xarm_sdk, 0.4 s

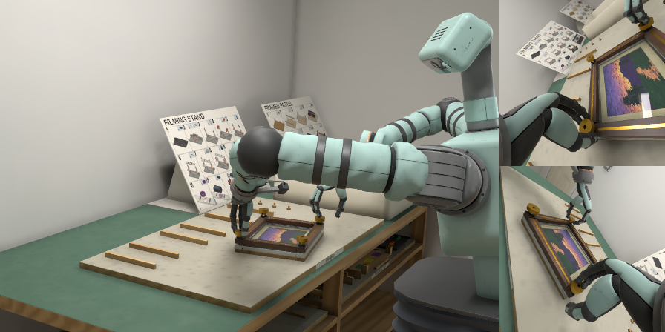R 468 -179 78, 2 0 -100, 87 50 2, 34, tips 12 16 104, 20 62 105, 5 62 105. L 586 59 67, 0 0 -100, -75 66 0, 23, tips 14 -21 105, 21 -56 105, 5 -57 105. Base. Camera -228 1447 560, 49 -85 -20, -86 -50 4
right.set_servo_cartesian([468.1, -179.2, 78.0, 178.9, 0.3, 120.1])
right.set_gripper_position(356)
right.move_thumb(12.2, 15.9, 104.0)
right.move_index(20.1, 62.0, 105.2)
right.move_middle(5.5, 62.4, 105.2)
left.set_servo_cartesian([586.5, 58.6, 66.7, 180.0, 0.0, -131.0])
left.set_gripper_position(240)
left.move_thumb(14.3, -21.3, 104.5)
left.move_index(21.0, -56.3, 105.0)
left.move_middle(4.9, -57.0, 105.0)
base.move(0.0, 0.0, 0.0)

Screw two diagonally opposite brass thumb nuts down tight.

right.set_servo_cartesian([467.9, -179.4, 69.4, 180.0, 0.3, 120.0])
right.set_gripper_position(405)
right.move_thumb(11.9, 15.5, 104.0)
right.move_index(21.6, 68.3, 106.1)
right.move_middle(5.2, 65.9, 106.6)
left.set_servo_cartesian([587.7, 59.2, 65.3, 179.9, 0.0, -109.4])
left.set_gripper_position(356)
left.move_thumb(13.1, -15.4, 104.5)
left.move_index(20.5, -61.6, 105.1)
left.move_middle(4.9, -63.3, 105.0)
base.move(0.1, 0.0, 0.0)
